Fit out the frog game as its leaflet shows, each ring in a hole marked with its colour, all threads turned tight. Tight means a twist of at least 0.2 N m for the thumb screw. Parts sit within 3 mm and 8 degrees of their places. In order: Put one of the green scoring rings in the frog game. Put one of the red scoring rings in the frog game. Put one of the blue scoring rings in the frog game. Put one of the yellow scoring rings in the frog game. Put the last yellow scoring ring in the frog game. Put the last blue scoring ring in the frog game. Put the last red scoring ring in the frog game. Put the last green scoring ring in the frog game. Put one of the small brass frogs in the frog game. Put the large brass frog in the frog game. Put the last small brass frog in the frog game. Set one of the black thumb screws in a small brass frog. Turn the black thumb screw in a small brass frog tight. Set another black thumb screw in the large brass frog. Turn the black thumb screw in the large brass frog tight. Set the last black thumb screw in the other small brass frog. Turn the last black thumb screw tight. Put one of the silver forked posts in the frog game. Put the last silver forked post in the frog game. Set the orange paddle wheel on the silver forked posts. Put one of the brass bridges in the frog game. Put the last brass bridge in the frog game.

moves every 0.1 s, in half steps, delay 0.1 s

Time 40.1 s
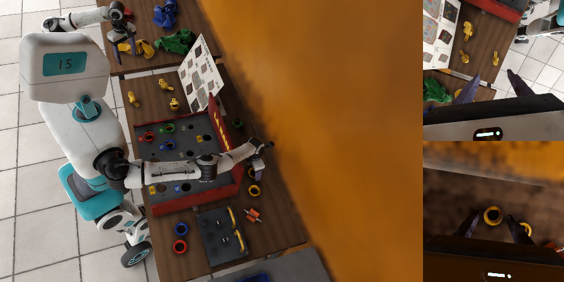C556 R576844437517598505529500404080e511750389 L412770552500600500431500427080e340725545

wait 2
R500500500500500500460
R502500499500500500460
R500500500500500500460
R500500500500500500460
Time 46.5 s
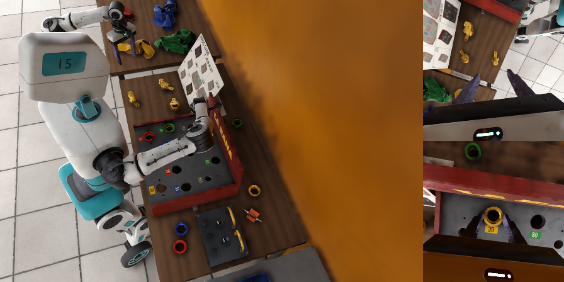C556 R515823475517598505529500404063e504723404 L411770552500600500431500427080e340725545

R500498500
R500476500
R500450500498500501511
R499420498
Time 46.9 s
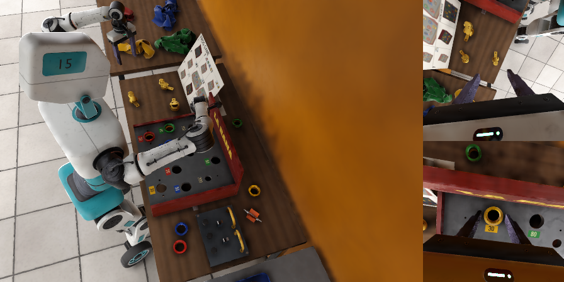C556 R515820475517598505529500404079e504722403 L412770552500600500431500427080e340725545

R500394500500500503500e488448479
R499380498
R500376500498500504500
R509380496
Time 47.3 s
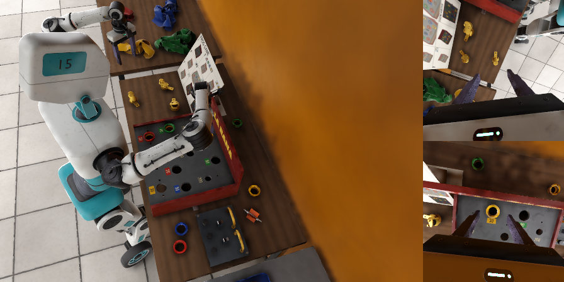C556 R515796475515599505529500404080e502712399 L411770552500600500431500427080e340725546

R522390489498500504500
R546418479498500504500
R569452470498500504500
R591492462498500504500
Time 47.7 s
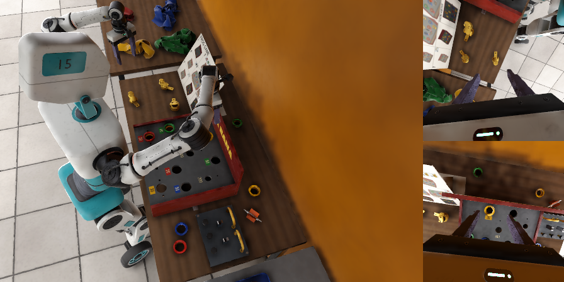C556 R525774470512599504530500404080e500706395 L411770552500600500431500427080e340725545

R603526455498500504500
R605546454498500504500
R602554454500500503500
R597558450500500503500
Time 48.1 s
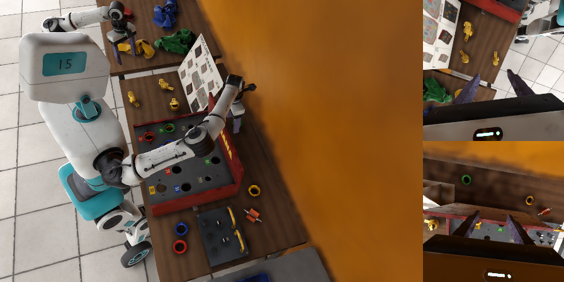C556 R544781461508600503530500405080e504713393 L412770552500600500431500427080e340725545

R594560445498502501500
R583564438498502501500
R572568429500500503500
R558572419500500503500
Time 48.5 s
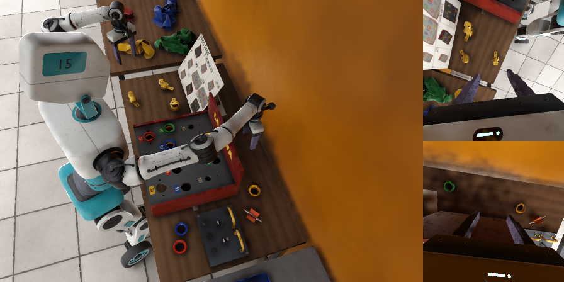C556 R565796446504600502529501404080e508727392 L411770552500600500431500427080e340725545

R545574411497500502500e512534462
R530574407e512524445
R517576407500500503500e509524434
R511582409500500503500
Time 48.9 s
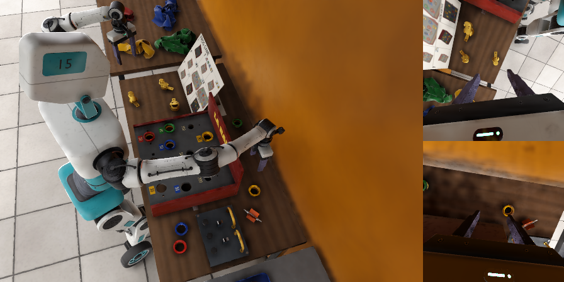C556 R572811428503600501529500404080e511732385 L411770552500600500431500427080e340725545

R509588417500500503500
R506590437
R504586458498500501500
R502566479
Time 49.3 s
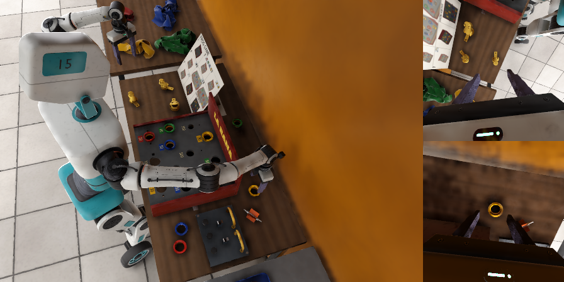C556 R574833411500600500530500404080e512743374 L411770552500600500431500427080e340725545

R502544496
R501522502
hold
hold
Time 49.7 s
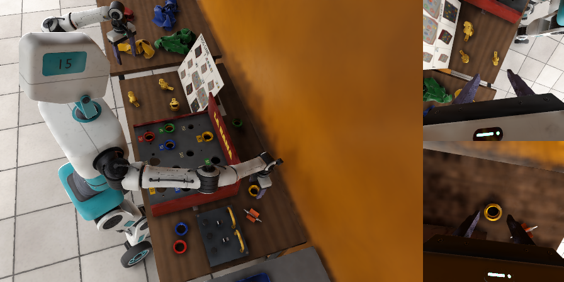C556 R574839410500600500530500404080e512747376 L411770552500600500431500427080e340725545

hold
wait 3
R501516502
R501532504
R501536504
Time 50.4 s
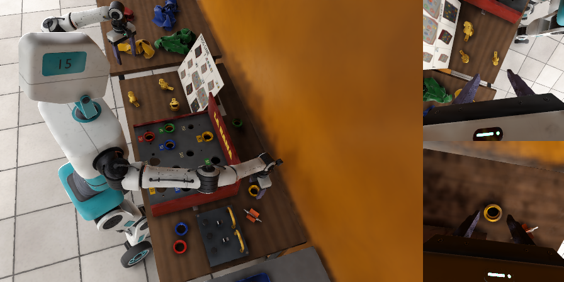C556 R574841411500600500530500404080e512748376 L411770552500600500431500427080e340725545

R501526502
R500514500
hold
hold
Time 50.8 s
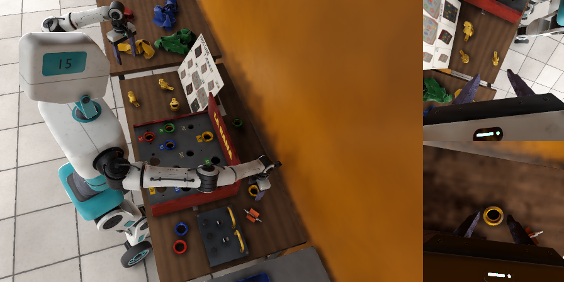C556 R574846411500600500530500404080e511752379 L411770552500600500431500427080e340725545

R500500500500500500460
R500498500500500500460
R500500500500500500460
R500500500500500500460
R500500500500500500490
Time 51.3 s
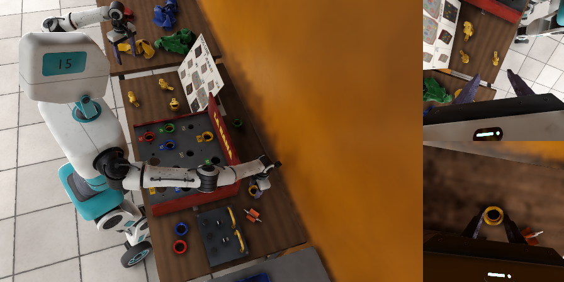C556 R574846411500600500530500404057e511752379 L411770552500600500431500427080e340725545

R500500500500500500490
R500500500500500500490
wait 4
R500478500
R500450500
R500414500
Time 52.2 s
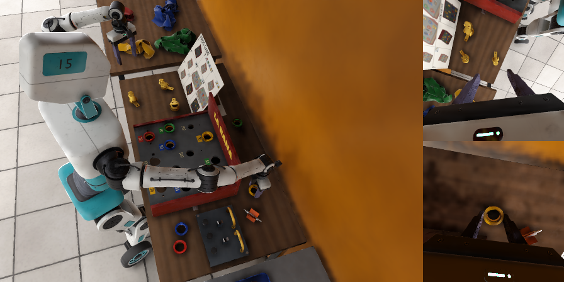C556 R574841411500600500530500404057e512748377 L412770552500600500431500427080e340725546

R500390500
R500376500
R499376498
R498386501
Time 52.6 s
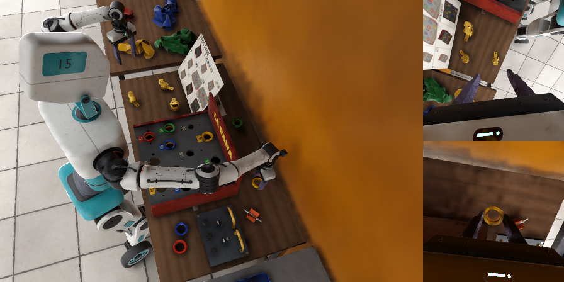C556 R574818411501600500530500404057e511738372 L412770552500600500431500427080e340725545

R498400501e494450505
R500426500e496466508
R500452500e496482505
R500478500e498490504
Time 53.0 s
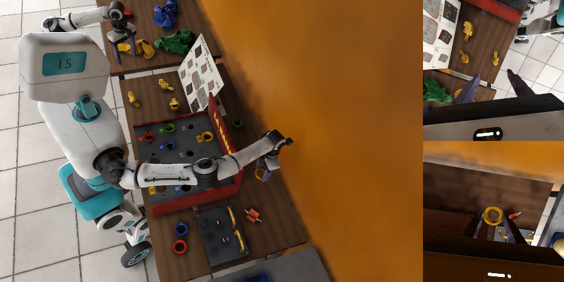C556 R574799411500600500530500404057e510728371 L411770552500600500431500427080e340725546

hold
hold
R500500500
B500500499
B500500493
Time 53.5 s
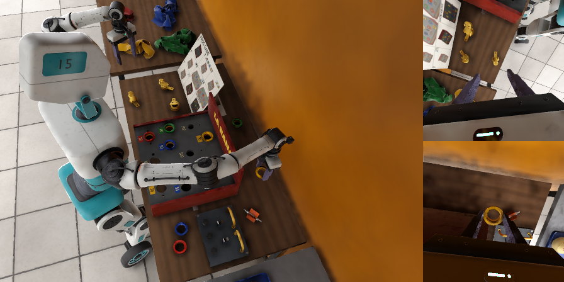C556 R574797411500600500530500404057e510727372 L412770552500600500431500427080e340725545

B500500483
B500500470
R500500497 L502500499 B500500458
R499500496 B500500448
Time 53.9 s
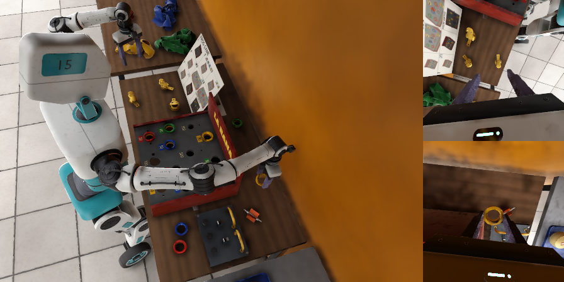C556 R573797399500600500523500403057e507727366 L420770550500600500427500432080e347725548

R499500496501502502500 L502500499 B500500439
B500500433
R500500500500500500500 B500500428
B500500425
